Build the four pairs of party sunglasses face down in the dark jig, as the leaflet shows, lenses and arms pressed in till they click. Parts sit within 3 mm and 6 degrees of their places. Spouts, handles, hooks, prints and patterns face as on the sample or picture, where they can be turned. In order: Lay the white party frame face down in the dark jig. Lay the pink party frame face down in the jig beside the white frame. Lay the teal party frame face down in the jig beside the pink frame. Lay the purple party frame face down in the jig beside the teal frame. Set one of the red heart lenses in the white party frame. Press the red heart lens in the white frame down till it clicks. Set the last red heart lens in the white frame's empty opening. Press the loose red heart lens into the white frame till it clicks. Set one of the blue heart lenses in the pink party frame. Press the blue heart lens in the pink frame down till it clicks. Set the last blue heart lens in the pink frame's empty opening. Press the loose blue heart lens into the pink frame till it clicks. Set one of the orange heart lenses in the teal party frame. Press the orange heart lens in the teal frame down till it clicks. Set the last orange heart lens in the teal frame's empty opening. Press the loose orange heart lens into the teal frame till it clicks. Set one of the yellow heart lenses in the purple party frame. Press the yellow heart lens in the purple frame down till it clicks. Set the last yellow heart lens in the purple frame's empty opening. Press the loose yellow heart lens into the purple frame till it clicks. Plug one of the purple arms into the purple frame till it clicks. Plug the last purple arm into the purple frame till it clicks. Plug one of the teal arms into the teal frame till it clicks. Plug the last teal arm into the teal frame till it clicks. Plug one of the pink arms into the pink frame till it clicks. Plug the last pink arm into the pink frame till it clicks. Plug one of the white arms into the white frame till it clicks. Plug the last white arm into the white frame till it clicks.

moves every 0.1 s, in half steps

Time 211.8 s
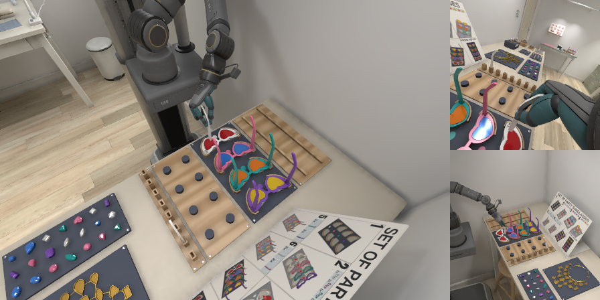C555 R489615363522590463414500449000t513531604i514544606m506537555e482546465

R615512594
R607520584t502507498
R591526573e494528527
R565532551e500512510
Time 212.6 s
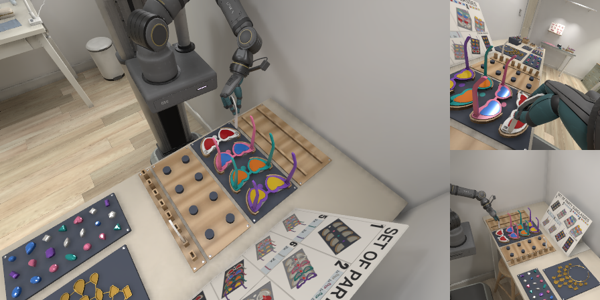C555 R509622380521590463414500449000t513531604i514544606m506537555e480553474

hold
hold
R503502488497500505500
R507504479492502509500
R507508479
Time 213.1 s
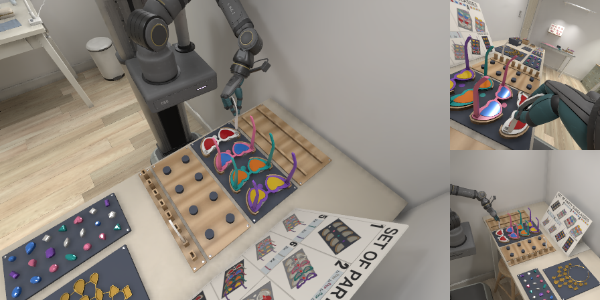C555 R509623378520590462414497449000t513531604i514544606m506537555e482554473

R505510485
R502514492
R501516496
R500514498
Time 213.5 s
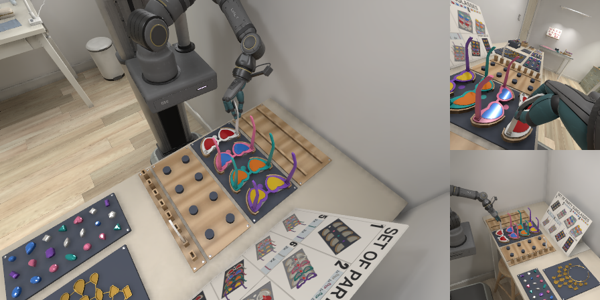C555 R510624377518590460414495450000t513531604i514544606m506537555e484557472

R498510498
hold
R498504500
hold
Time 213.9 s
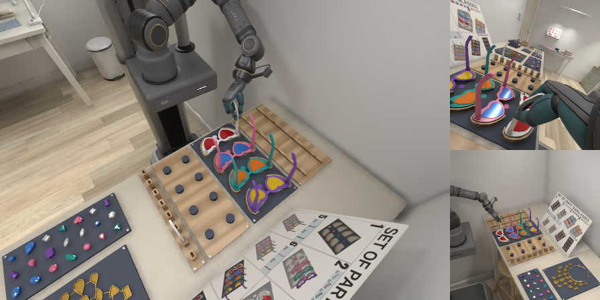C555 R510626377518590460414495450000t514531604i514544606m506537555e484557472

Rt500506498
hold
hold
R499506496500494500500t500511496i502488495
R499508496500488500500t501519493i504481491
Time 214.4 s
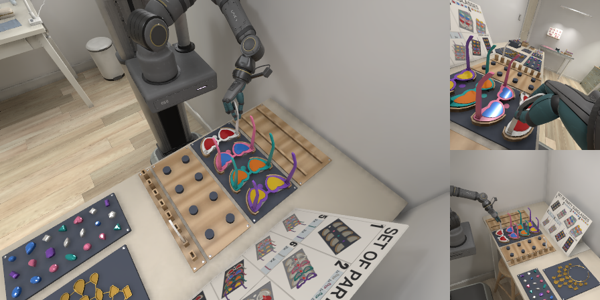C555 R510626377519590460414495449000t514531604i514543605m506537555e484557473

R498514498500486500500t502522490i505478488m500501499
R498518498500488500500m500501498
R498520498502492500500
R498522498502494500500m500500498
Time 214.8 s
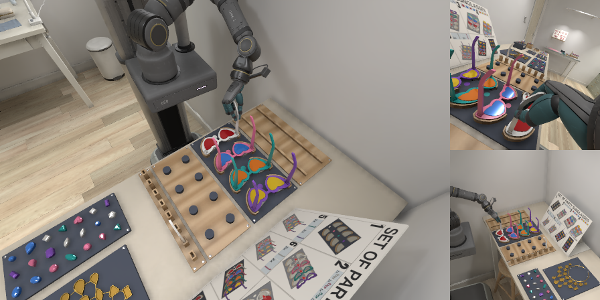C555 R510627377521589461418495444000t515532604i514543605m506538554e483557473

hold
hold
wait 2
R499518496502500502500
hold
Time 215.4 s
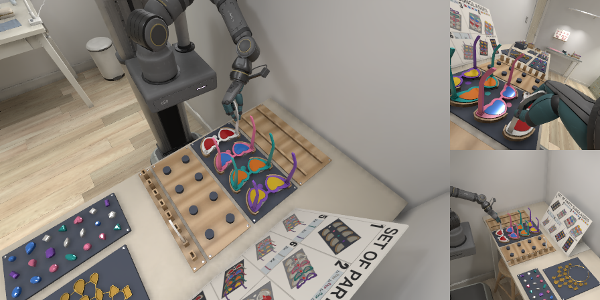C555 R510627377522589461418495443000t516532604i514543605m506538553e483557474

R499516496
R501510496502504500500
R501504496502508500500t499516494i503483492
R501504496502510500500t500506498i501494498
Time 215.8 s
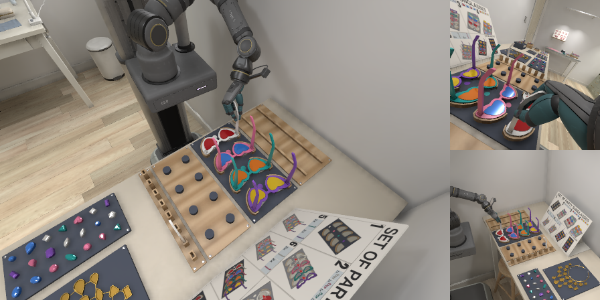C555 R510627377521590461417495444000t516532604i514543605m506538553e483557473

Rt500499500i500501500
R498504498
Rt500498500i499501500
R498502498t500498500i499502500
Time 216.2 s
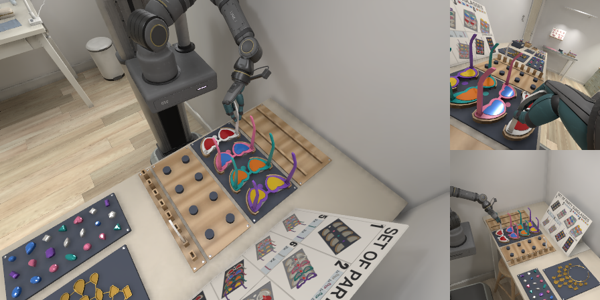C555 R510627377520590461416495446000t516530604i514545606m506538553e484558473

Rt500494500i499507499m500500501
Rt498493500i499509499m500500502
Rt498495500i499507500m500499506
Rt498499500m500499504
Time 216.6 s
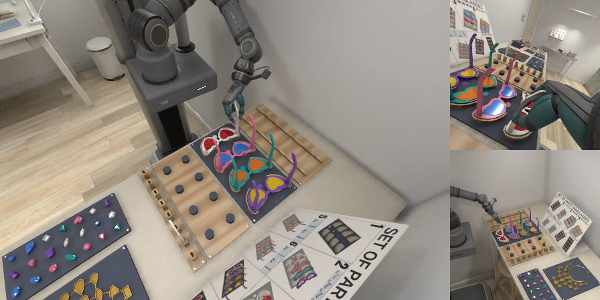C555 R510628377520590461416495446009t514524604i513553605m506537556e484558473

Rm500499506
R498500498e499472484
Rt499501500m500500504e497446467
Re494428452
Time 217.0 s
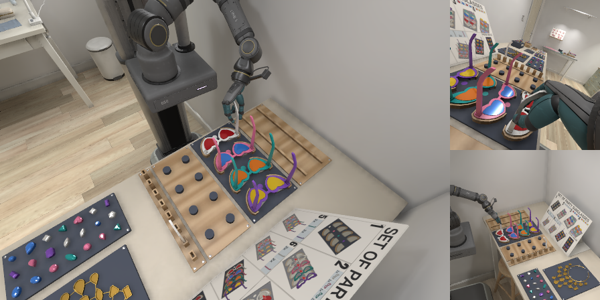C555 R510628377519590461416495446008t513525604i513554605m506536561e484554471

Re492426443
Re491428437
Re490432434
R497488503500502500500e484444450
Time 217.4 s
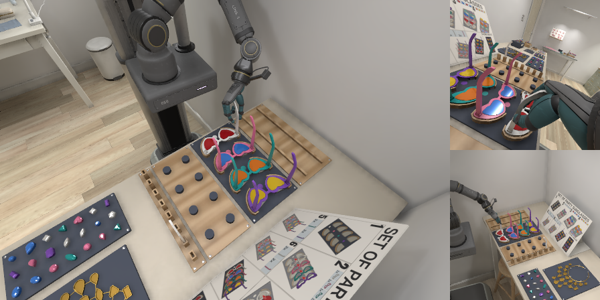C555 R510628377519590461416495446007t513525604i513553605m506536562e482543462

R492472510500508500500e475456472
R486452517
R484432519500506500500
R483408513
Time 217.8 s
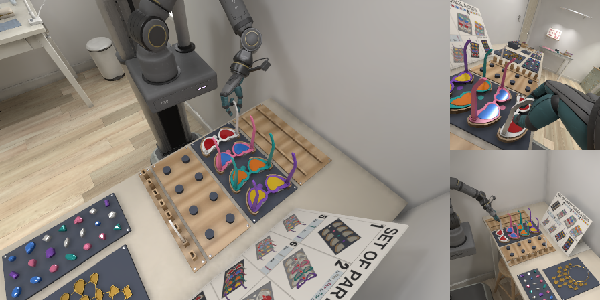C555 R508620379518590460414495449007t513525604i513553605m506536562e477535458

R481390502500502498500
R471406465
R456438421502500498500
R446472382
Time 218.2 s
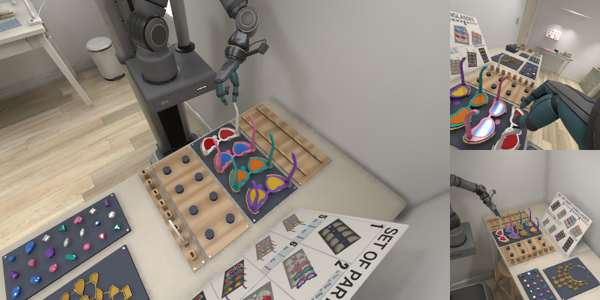C555 R504607376519590460414496450007t513525604i513553605m506536562e467527455

R441490365
R439500358500500498500
R439504356
R439504356
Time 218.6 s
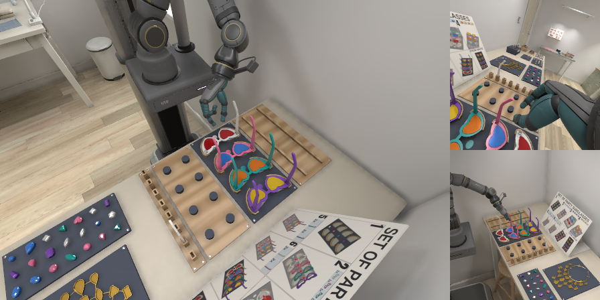C555 R494606351519590461414497450007t513525604i513553605m506536562e472527445

R439504356500500498500
R439506356501498496500
R439506356
R439506356
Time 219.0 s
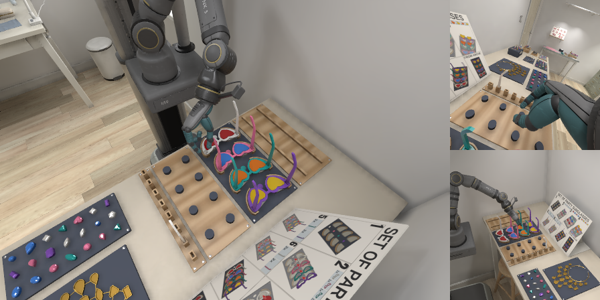C555 R485607329521590462414499449007t513525604i513553605m506536562e478529431

R439506356500500498500
R439506356501500496500
R439506354
R439510356
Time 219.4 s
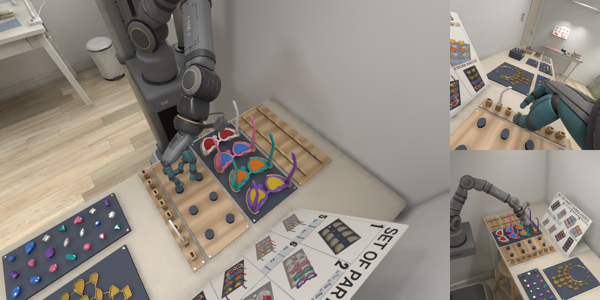C555 R477607306522590463414500450007t513525604i513553605m506536562e478533412

R441518358
R456550382
R473588414
R494606443
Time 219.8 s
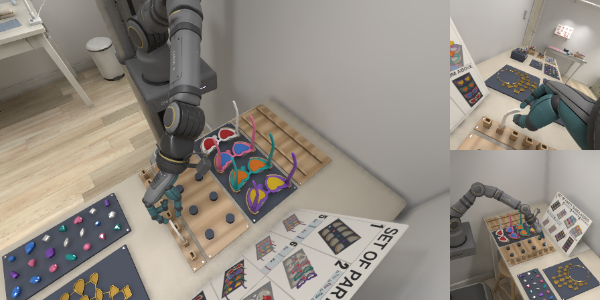C555 R470615289522590463414500450007t513525604i513553605m506536562e476542395

R506604460
R512582472
R512558480
R509534488
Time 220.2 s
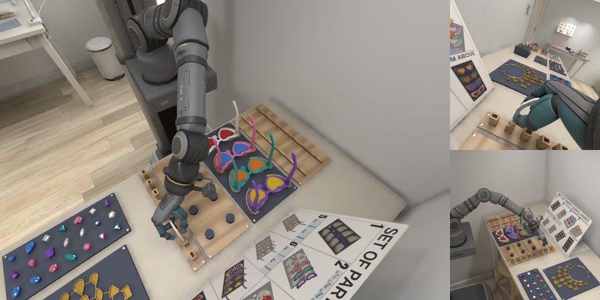C555 R472628284522590463414500449007t513525604i513553605m506536562e478553388

hold
hold
hold
hold
R500498502
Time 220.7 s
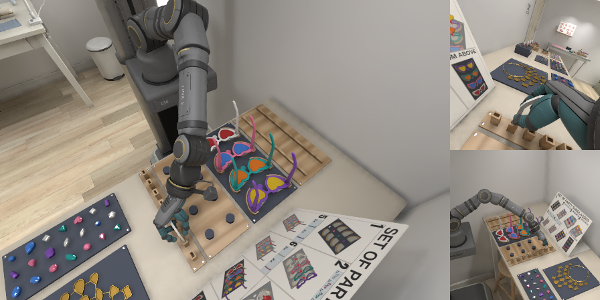C555 R472629283522590462414500449007t513525604i513553605m506536562e478555387

R502498502t500501500i500497500
Rt500503500i501495500
hold
Rt500503500i501495500
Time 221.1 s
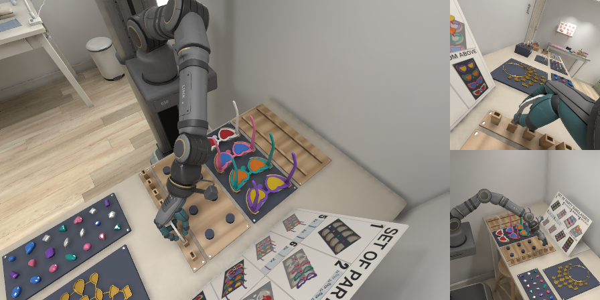C555 R473629284522590462414500449003t513527604i514549605m506536562e479554387

Rt500503500i501495500
Rt500503500i500495500
Rt499503501i500495500
Rt500503500
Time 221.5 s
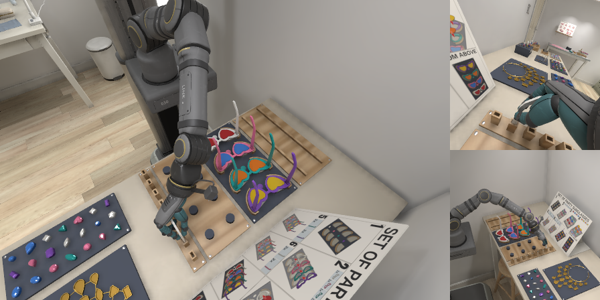C555 R473629284522590462414500449000t513530605i514545606m506536562e479554387

Rt500500499
Rt501504498i501494498m500500499
R498498500t501506498i501494498m500500497
R500484500t500507498i501494498
R500466500m500500497
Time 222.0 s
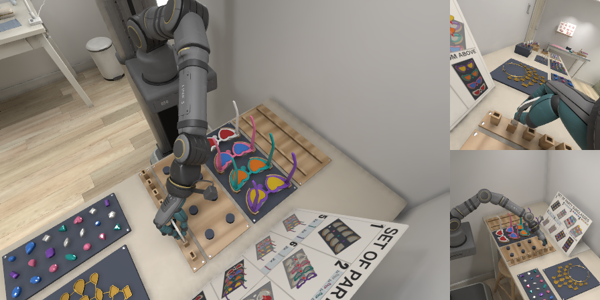C555 R472629284522590463414500449000t513530604i514542605m506536560e478554387

R502434502m500500497
R507412508
R528418533t501507498m500500498
R550438564
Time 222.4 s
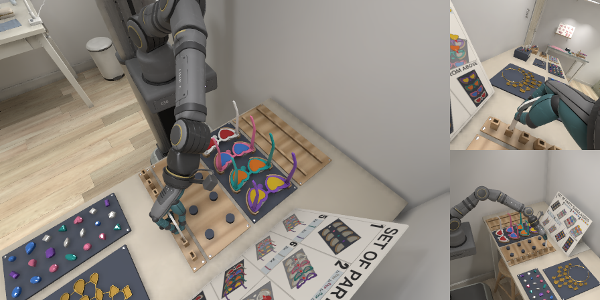C555 R474618285522590462414500449000t513530604i514542605m506536557e477548391

R552468599
R539486625m500501499
R519500639502500500500
R508506645
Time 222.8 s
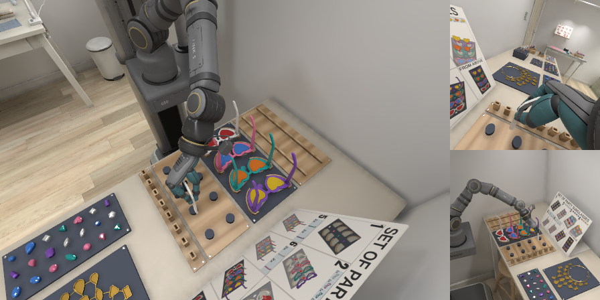C555 R481614302522590462414500449000t513530604i514542605m506537556e482539406

R503508648e502452613
R501510648e494458615
R501508648e485464616
R501510648e479470616
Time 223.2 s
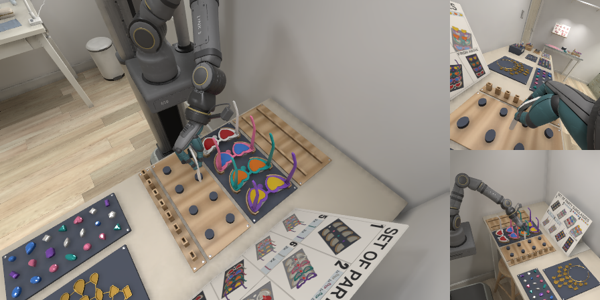C555 R481615326523590463414500449000t513530604i514542605m506537555e481532424

R501510648
R501514646
R501520629
R499528608502502502500
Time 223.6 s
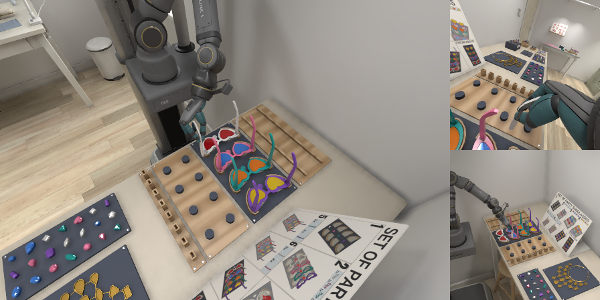C555 R481617349523590463414501449000t513530604i514542605m506537555e477529443

R499532573
R499530545
R498522520502500500500
hold
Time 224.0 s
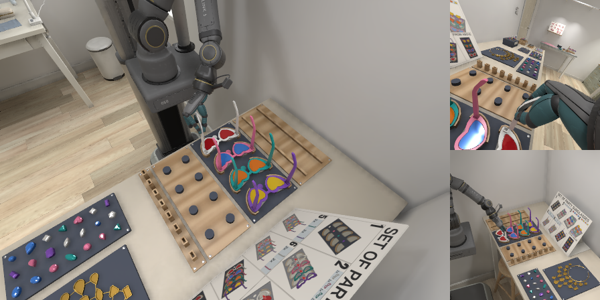C555 R481622359521590463414500450000t513530604i514542605m506537555e476530450

R500506502
hold
hold
Rt502507498i500496499
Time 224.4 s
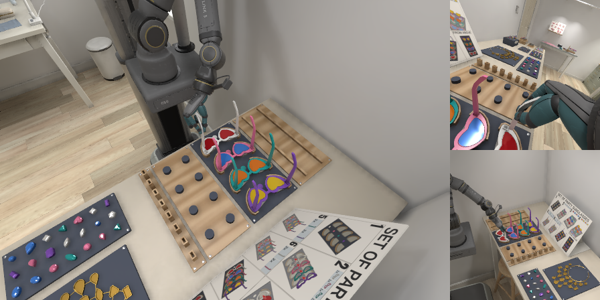C555 R481622359522591463414500449000t513530604i514542605m506537555e477531450

R499500496
R501500486503504497500
R505502475503506495500
R505506477503506495500
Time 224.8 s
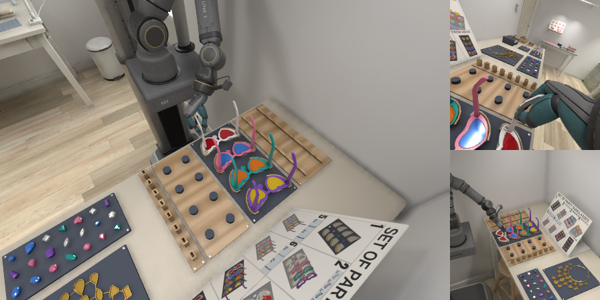C555 R481622358522591464413502451000t513530604i514543606m506537555e477530448

R504510482
R500512492500502498500
R501514496
R500514498
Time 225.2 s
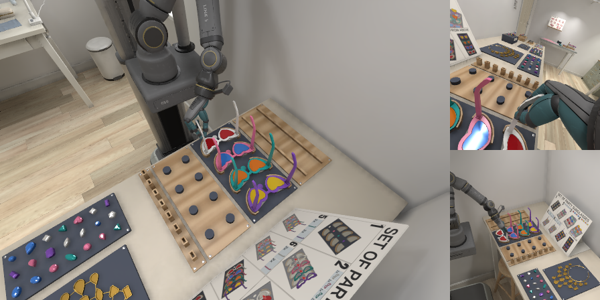C555 R482624356523590464412503452000t514531604i514544606m506537555e479531445

R500512498
hold
hold
hold
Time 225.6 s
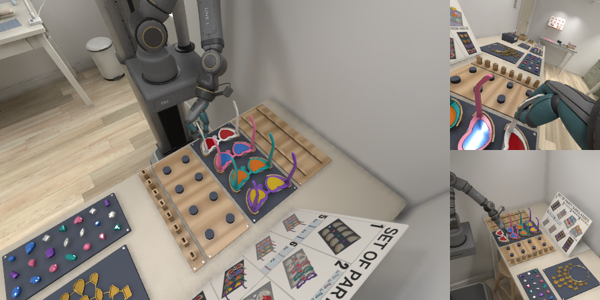C555 R482626356523590464412503452000t514531604i514544606m506537555e480532445

hold
R498490500
R497480503
R494480511
R490486518
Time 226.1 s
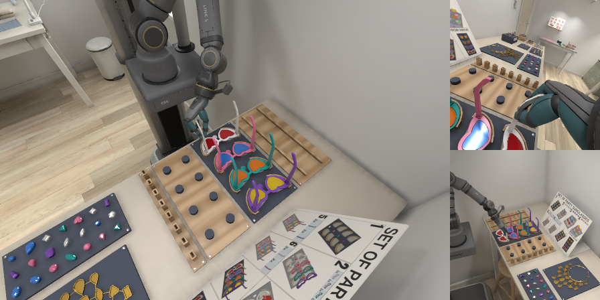C555 R482624357523590464412503452000t514531604i514544606m506537555e478531446

hold
R492498509
hold
hold
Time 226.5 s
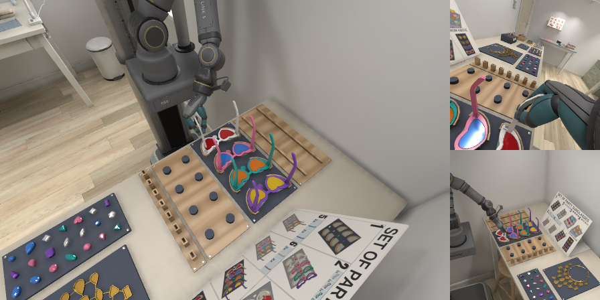C555 R481623359523590464412503452000t514531604i514544606m506537555e477530448

hold
R506498491494494509500
R510500482490488518500
R512502482490488518500
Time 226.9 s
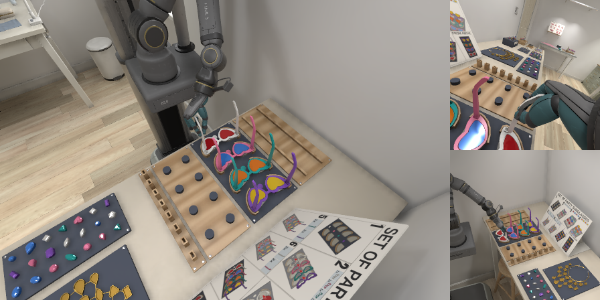C555 R482623357520590462414497449000t514531604i514544606m506537555e478532449

R507508487
R501512494
R500514498
R500510498
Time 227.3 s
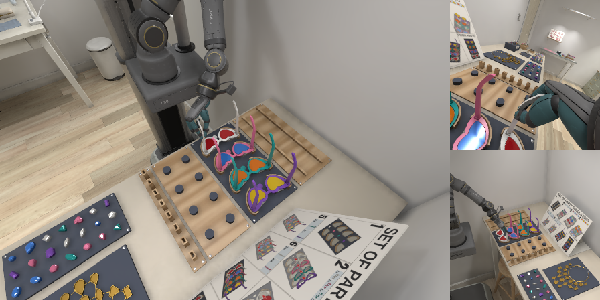C555 R482624356517590461415493447000t514531604i514544606m506537555e482535450

hold
hold
hold
R498502498
R498506498
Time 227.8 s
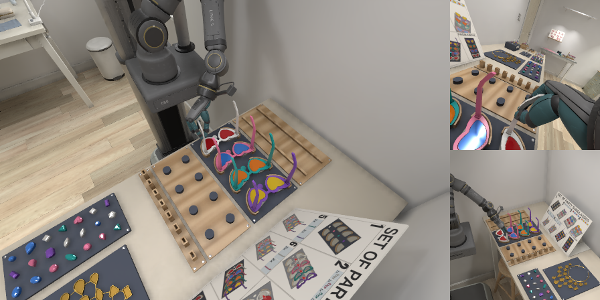C555 R482625356517590461415493447000t514531604i514544606m506537555e483536450

hold
hold
hold
R500504498500498500500t500508498i502491497
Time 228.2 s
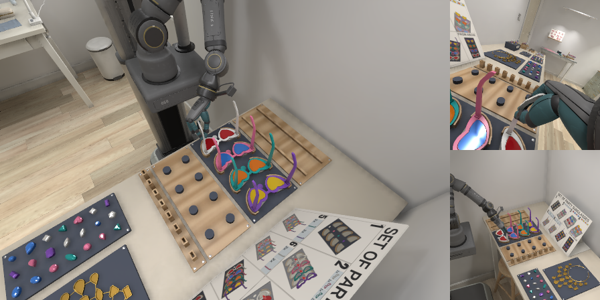C555 R482626356517590460415493447000t514531604i514544606m506537555e483536450

R500508498500496500500t500515495i503485494
R498512500500494500500t501522491i504477489m500500499
R498516500500492500500t501522490m500500498
R498520498t501522490i504478488
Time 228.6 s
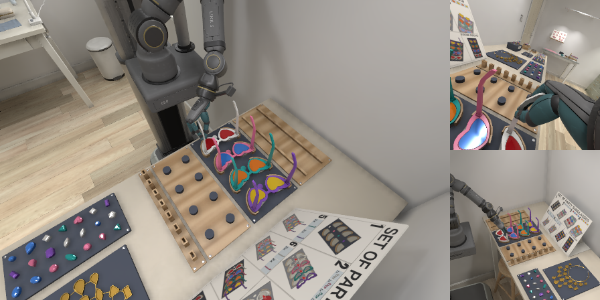C555 R482626356519590460417493445000t514532604i515542605m506537554e483537450

R498522498502494500500
hold
Ri504477488
hold
hold
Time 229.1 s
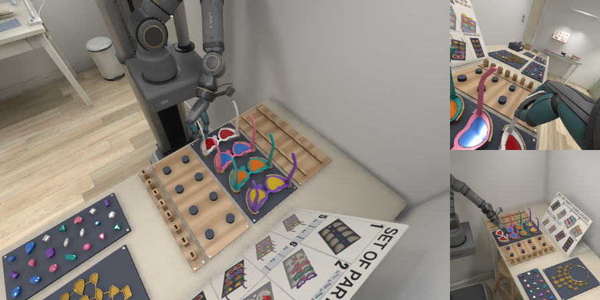C555 R482627356520590461418493443000t516533603i514544606m506537553e484537450

hold
R500510498502504500500
R500504498502508500500t499515494i503481492
R500502498t500505499i501493498
R498504498500506500500t500499500i500501500
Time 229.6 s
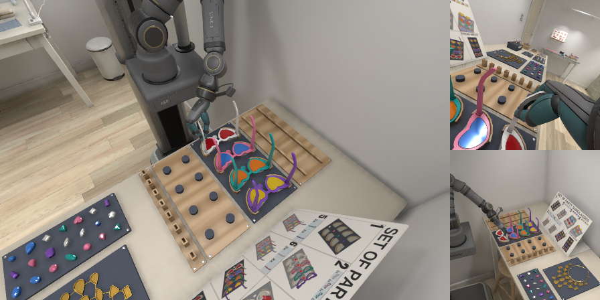C555 R482627357519590461417494445000t515532604i514544606m506537553e484537450

Rt500499500
Rt500499499i499502500
Rt500499499i499503500
Rt500495500i499509500m500500501
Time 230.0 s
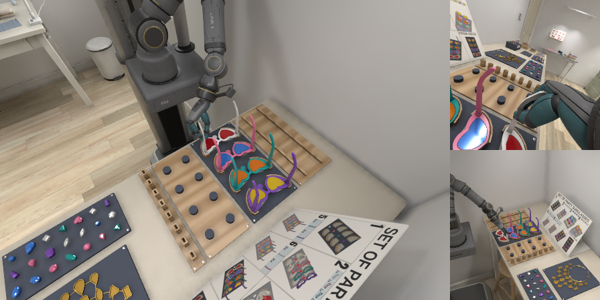C555 R482627356518590460416494447000t516529604i514544606m506537553e484537450

Rt498493500i499513498m500499505
Rt497493501i499511498m500499506
Rt498497501i499505500m500498504
Rt499501501m500500504e495494493
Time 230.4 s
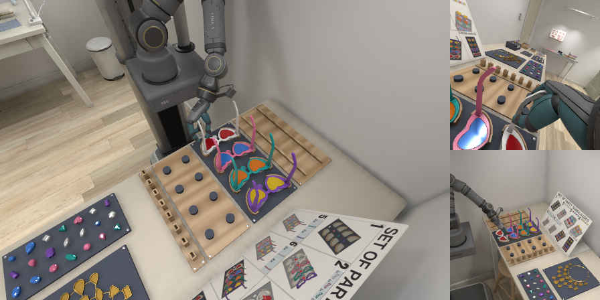C555 R482627356518590460416493447011t513523604i513555605m506536559e484538450

Ri500498501e491486484
Rm499501503e487478477
Re484474472
R498494500e479472475
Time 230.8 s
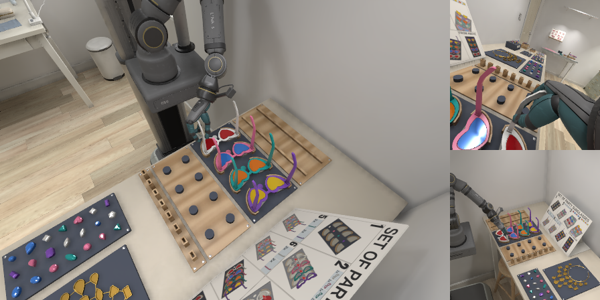C555 R482628356518590460416493447008t513525605i513554606m505536562e482535447

R494480507500502500500e468468487
R489462514
R486442519
R484424519
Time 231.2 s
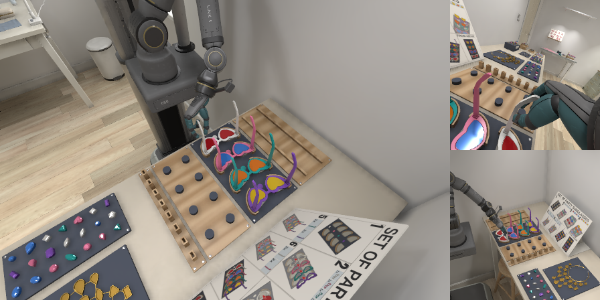C555 R481622358518590460415493447008t513525605i513554606m505536562e476529446

R486408515
R493402521
R510406537
R527416555
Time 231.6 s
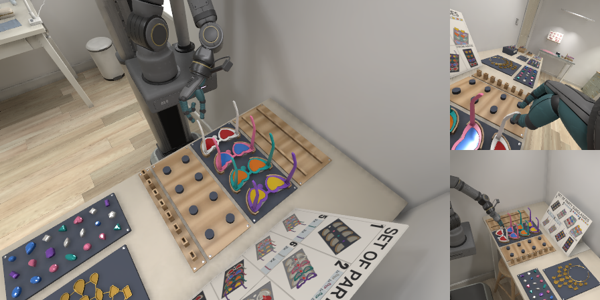C555 R480609361518590460415494447008t513525605i513554606m505536562e459521449

R543428568e437498546
R548440572e450502540
R543454565e462502525
R533466548e473500513
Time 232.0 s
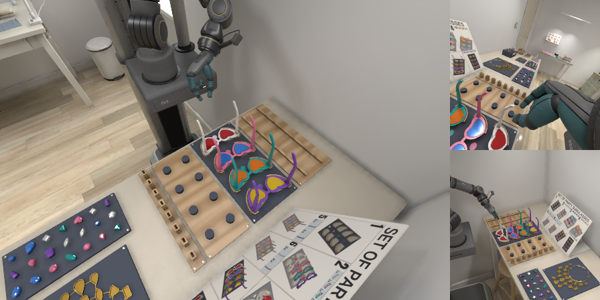C555 R487597373518590460415493447008t513525605i513554606m505536562e450521456

R520480529
hold
hold
R500500498
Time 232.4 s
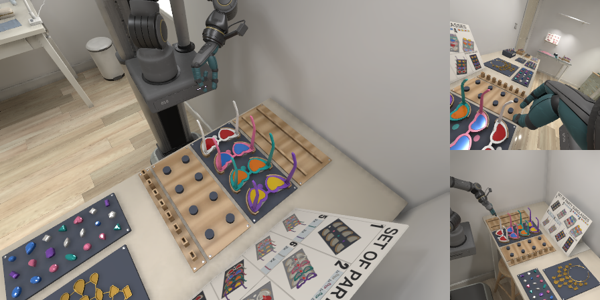C555 R489595377518590460415493447008t513525605i513554606m505536562e448521457

hold
hold
hold
hold
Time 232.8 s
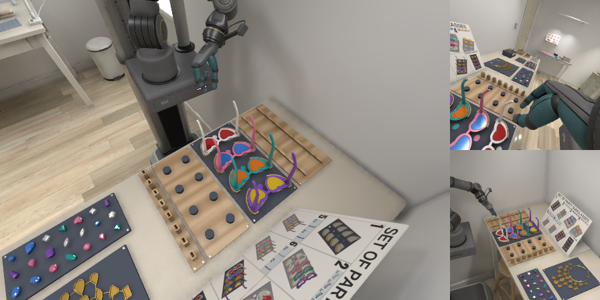C555 R489595377518590460415493447008t513525605i513554606m505536562e448521457

hold
hold
hold
hold
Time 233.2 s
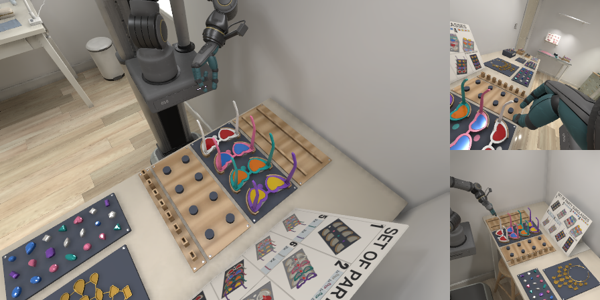C555 R489595377518590460415493447008t513525605i513554606m505536562e448521457

done
